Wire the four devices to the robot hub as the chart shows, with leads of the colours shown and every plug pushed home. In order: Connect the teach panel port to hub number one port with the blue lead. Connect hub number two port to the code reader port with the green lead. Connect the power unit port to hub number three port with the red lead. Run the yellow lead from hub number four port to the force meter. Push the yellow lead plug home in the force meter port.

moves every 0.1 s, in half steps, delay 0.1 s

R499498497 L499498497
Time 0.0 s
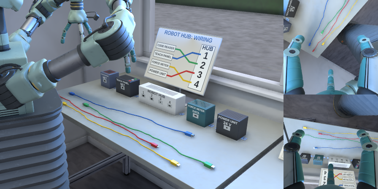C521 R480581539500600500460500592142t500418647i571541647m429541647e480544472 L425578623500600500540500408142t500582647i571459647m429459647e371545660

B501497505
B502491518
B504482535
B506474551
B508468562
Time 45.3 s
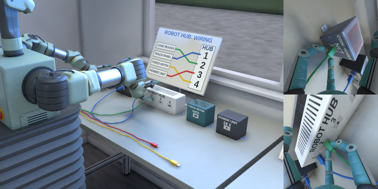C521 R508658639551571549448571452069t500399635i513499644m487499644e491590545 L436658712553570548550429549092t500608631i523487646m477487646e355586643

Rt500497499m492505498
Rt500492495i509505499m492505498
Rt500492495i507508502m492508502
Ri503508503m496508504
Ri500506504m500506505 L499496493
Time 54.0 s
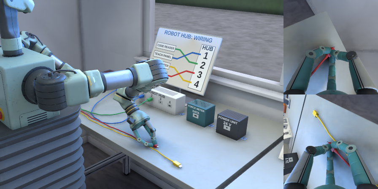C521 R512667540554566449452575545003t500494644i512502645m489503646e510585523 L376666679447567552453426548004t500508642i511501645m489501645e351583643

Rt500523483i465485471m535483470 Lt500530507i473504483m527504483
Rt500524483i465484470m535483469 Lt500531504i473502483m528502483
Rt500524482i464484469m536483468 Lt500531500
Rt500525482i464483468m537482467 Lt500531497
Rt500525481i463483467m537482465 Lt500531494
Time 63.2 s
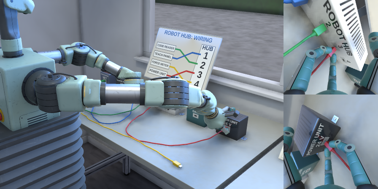C521 R588659556549574547448568448066t500401635i512496644m489495644e524586475 L518658627550572549551430551066t500601634i511502644m489502644e425590612

R506498511 L505498515
R509496515 L508498518
R511496515 L509498519
R511496515 L509500519
R509498515 L509500519
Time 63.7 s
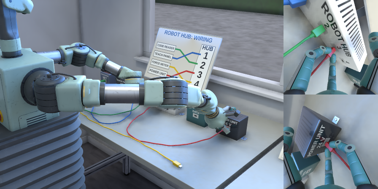C521 R589658557549574547448568448066t500400635i511497644m489497644e524586477 L519658627550572549551430551066t500601634i511500644m489501644e425591612

L506502518
R498498504 L497500507
R494500500501500498500 L493500501501500498500
L493500501
hold
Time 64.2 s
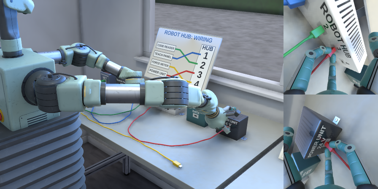C521 R590659557549573547448568448066t500400635i511497644m489497644e524586477 L520658628550572549551430550066t500601634i511500644m489501644e425591612

R495498502
hold
hold
Lt500491507i491500494m509500494
Lt500496504i509495499m491495499
Lt500502500
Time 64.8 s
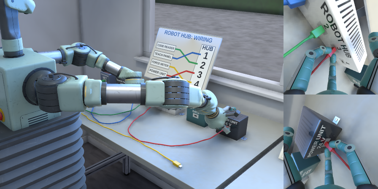C521 R589659557549573547448568448066t500401635i511497644m489496644e524586476 L519658628550571549551430550066t500600636i511501644m488501644e425590613

Lt500508496i509495499m492494499
Lt500508495i510494499m492493498
Lt500507495i508492502m492491502
Lt500505496i504493504m496493504
Lt500504497i500495504m499495504
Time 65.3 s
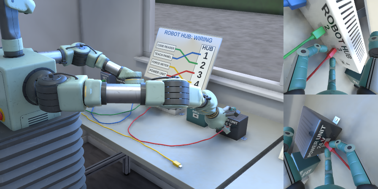C521 R589659557549573547448568448066t500401635i511497644m489496644e524586476 L519658629550571549551430551086t500605633i523493642m477492642e424590613

Li498497502m502498502
Li498499501m502499501
Li499499501
hold
hold
Rt500510508i491500495m509500495
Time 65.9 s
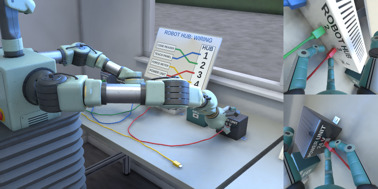C521 R589659557549573547448568448066t500401635i511497644m489496644e524586476 L519658629550571549551430550093t500609630i523487647m476487647e424590613

Rt500503504i509505499m491505499
Rt500497499
Rt500489493i508505499m491505499
Rt500489493i509507499m491507500
Rt500493495i508510502m492510502
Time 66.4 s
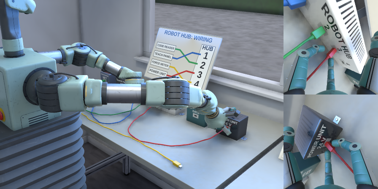C521 R590659558549573547448568448078t500398635i520501642m481501642e524586476 L519658629550572549551430551092t500609630i523487647m477487647e424590613

Rt500496497i504510504m496510504
Ri501507504m499507503
Ri498504503m501504503
Rt500499499m502502501
hold
hold
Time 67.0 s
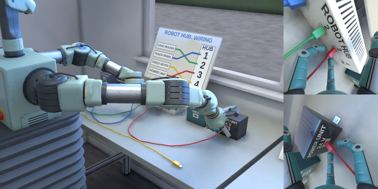C521 R590659558549573547448568448092t500392631i524513647m476513647e524586476 L519658629550571549551430551092t500609630i523487647m477487647e424590613

R488486493500502500500t500520513i512508500m488508500 L486486492500498500500t500479513i513493500m488492500
R476474484500506500500t500539516 L471474486500492500500t500461516
R460462471500520500500 L443456481500476500500
R444456462501534498500t500526505m495503500 L416448478503458499500t500474505
R432452455502548496500t500519501i502501500 L386448483503446499500t500481501m498499500
R425452452502554496500t500521500 L365454492503440499500t500479500e486430507
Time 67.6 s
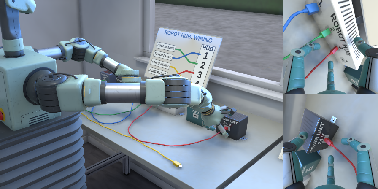C521 R584654553554573542443568454085t500430647i535521647m465520647e524582470 L511652626544571555544430556085t500571646i535480647m465479647e423583615

R416458448502556496500t500518500 L354462502502442501500t500482500e480434511
R410464445502556496500t500514500 L349470509502444501500t500486500
R405472443501556498500t500507500 L345478514502448501500t500493500i499500500
R403478442499556497500t500507499i489493497m511493497e499466530 L344484516502450501500t500493499i488506497m511507497
R401486442499556497500t500503500i501500500m499500500e498460547 L345488518501452503500t500497500i500499500m499500500
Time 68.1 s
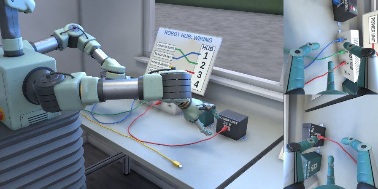C521 R567645541568571518432571482069t500454647i535521647m465521647e523575465 L480645626518570569516428568069t500546647i536480647m465479647e417569619

R403490442497556497500t500508498i493496498m507496498e497458559 L346492521501452503500t500492499i493504498m507505498
R403498442499556497500t500501500i506503501m494503501e496466568 L346496523501450503500t500499500i506497501m494497501
R406502446496556498500 L345502524502450501500
R409508447496556498500 L347506525501450503500
R416514452496556498500 L349512526501448503500
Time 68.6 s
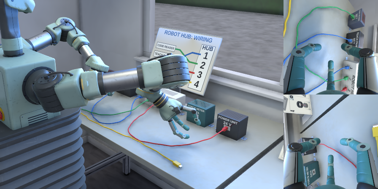C521 R546644527571569488432572512062t500460646i533519646m467519646e522567476 L445643631492569572491428568062t500541646i533481646m467481646e405563626

R421520456496558498500 L350518529501446503500
R429526462496556498500 L352524528503442503500
R441528469496554498500 L370530526503442503500
R454530475496548498500e497534544 L391532522503444503500
R469532481498538499500e496528535 L421534517502456501500
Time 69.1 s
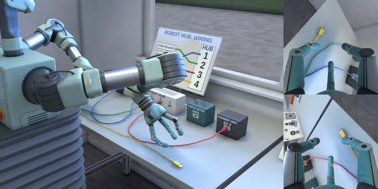C521 R529648517561568459444574538066t500459646i536520646m464520646e522571490 L412648637463568563466426558066t500541646i536480646m464480646e389567635

R478532486498526499500e497526527 L444534509502468501500
R487530490500514500500e499522517 L468530504
R492522494e500522511 L482524501
R495514496 L494514500
L496506498500500500500
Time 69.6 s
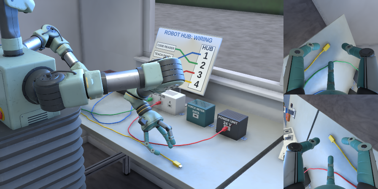C521 R524655514552567447453575547067t500459646i536520646m464520646e521576495 L399655640449567554454426548066t500541646i536480646m464480646e382575639

hold
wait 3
R501498498 L501498498
R503498499
L501498498
hold
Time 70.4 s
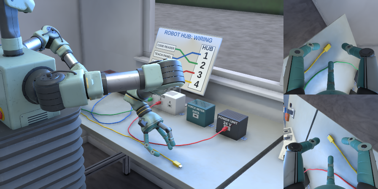C521 R524657514552567447453574547067t500459646i536520646m464520646e521577495 L399657640448567554454426548066t500541646i536480646m464480646e382576639

hold
R508504490501502498500t500504500i496498500m504498500 L496506505t500496500i496502500m503502500
R518512484501506498500t500512500i490494500m510494500 L492514510t500489500i490506500m510506500
R531524472500512500500i490494500m510494500 L485528515500498500500t500489500i490506500
R537532468500516500500t500511500i490495500m510495500 L482536516t500489500i490506500m510505500
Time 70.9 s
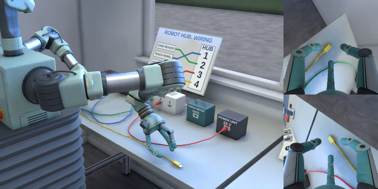C521 R526658512551567446454575549054t500466646i530517647m470517647e522578493 L399658641448567554454425548054t500535646i530483647m469483646e382576639

R537536468500514500500t500508498i489494497m511494497 L482538516498498499500t500492498i490506497m510505497
R528536475501510498500t500502500i498499500m502499500 L488534514t500498500i498501500m502501500
R518526484t500508497i490494496m510494496 L492524510t500494498i491505497m508505497
R506518490t500517493i480488489m520489489 L494514504t500484494i480511490m520511490
Rt500502499i496498499m503498499 L496506500t500498500i497502500m503501500
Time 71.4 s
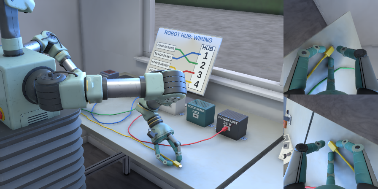C521 R533665507547567442459575552033t500475645i521512645m479512645e523584488 L396666644448567553453426548034t500526646i521488645m478488645e379582640

R499502497t500493503i508505504m492505504 Lt500505503i507495504m494496504
Ri510509506m489509506 Li511492505m490492505
Rt500494503i510508504 Li510492504m490492505
Ri509508504m492507504 Li510492503m491492504
Rt500503500i501503502m500502502 Lt500495500i500497503m499497503
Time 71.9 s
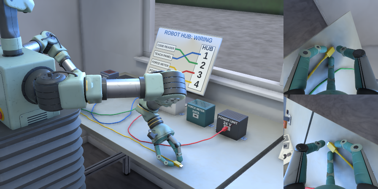C521 R533666507547567442459575552030t500474646i519509645m480510645e523584487 L396666644448567553453426548030t500526647i520491645m481491645e379583640

Rt500505500i498501501m503500501 L500502500500500500500i497499502m503499502
Rt500505500i497500501m504500501 Lt500494500i496500501m504500501
Rt500505500i496500500m505500500 Lt500495500i494500500m505501500
Rt500505500i496500500m505500500 Lt500495500i494501500m506501500
Rt500505500i496500500m505500500 Lt500495500i494500500
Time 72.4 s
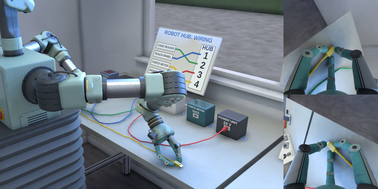C521 R533666507547567442459575552024t500479647i518508646m483508646e523584488 L396666644448567553453426548022t500519647i518493647m483493646e379583640

Rt500505500i496500501m504500501 L496500498t500495500i499498500m503499500
Rt500505500i500503501m500502500 Lt500495500m500498500
Rt500505500 Lt500495500
Rt500505500 Lt500495500
Rt500505500m500502500 Lt500495500
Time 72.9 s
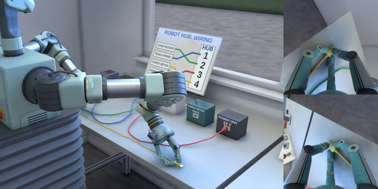C521 R533666507547567442459575552015t500488647i516507646m485507646e523584487 L396666644448567553453426548013t500511647i516493646m485494647e379583640

Rt500505500 Lt500495500
Rt500505500 Lt500495497i492502497m508502497
Rt500501500i499502500 Lt500483489i477511486m524511485
Rt500511493i484493492m516493492 Lt500474479i465518472m535518471
Rt500522484i471485479m529485479 Lt500473479i463519467m538519466
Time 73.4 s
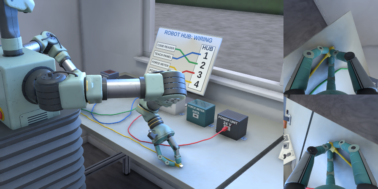C521 R533666507547567442459575552012t500493647i516507646m485507646e523584487 L396667644448567553453426548008t500505645i514494646m486494646e379583640

Rt500529477i463480467m537480467 Lt500476481
Rt500525480i464482468 Lt500479484
Rt500523482i465484469m536482468
Ri466489472m534486470 Lt500479484i465513470m536515469
R498506499501500503500t500509494i477496483m526492480
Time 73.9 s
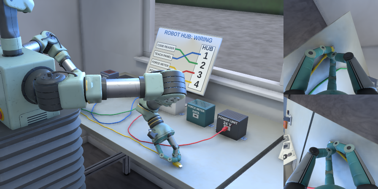C521 R533665506547566442460575552002t500510634i504492637m495495639e523584488 L396666644448567553453426548003t500497639i513501644m488501644e379583640

Rt500502500i484502492m518499489 Lt500483487
R498510499t500499502i488505496m514502494 Lt500485488i466511472m533510472
R502500501498500499500t500493506i491506497m510502495 L500502500500500500500t500495497i478503485m521501485
Rt500494509i486502495m514498494 Lt500502504i479501488m521499489
Ri485501494m516497493 Lt500503505i477502486m522500487
